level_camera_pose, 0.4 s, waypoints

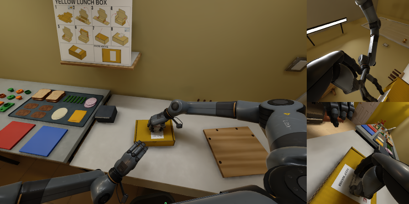R 19 617 356, -3 100 -1, -100 -3 0, 32, tips 17 22 124, 26 70 124, 6 70 125, -15 70 121. L -48 544 207, 52 37 77, -41 90 -15, 15, tips 17 -31 124, 25 -62 125, 6 -62 125, -14 -62 121. Base. Camera 1508, 0 72 69, 100 0 0
R505654339497600499400497500032t500500500i500500500m500500500r500500500 L488636302552537577459590485015t500500500i500500500m500500500r500500500 B500500500

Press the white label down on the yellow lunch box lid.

R505650336490599499401490500031t500501500i500501500 Li500501500
